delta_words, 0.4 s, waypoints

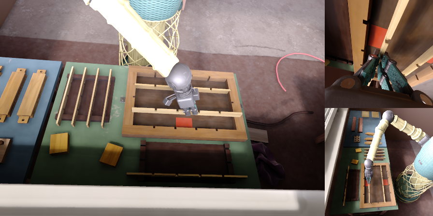R 198 749 437, 39 92 -1, 1 1 100, 6. Camera 836, 9 86 51, 99 -10 0

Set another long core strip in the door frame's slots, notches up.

R right 1 down 10 away 70 tipaway 0 close 6
